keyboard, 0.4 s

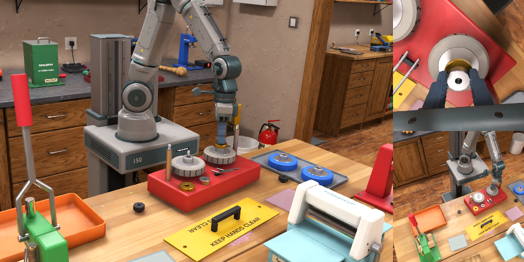R 107 455 1244, 0 100 -1, 0 1 100, 30. Base. Camera 599, 2 33 94, 100 -7 0

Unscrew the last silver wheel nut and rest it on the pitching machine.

> s1 q45 x29
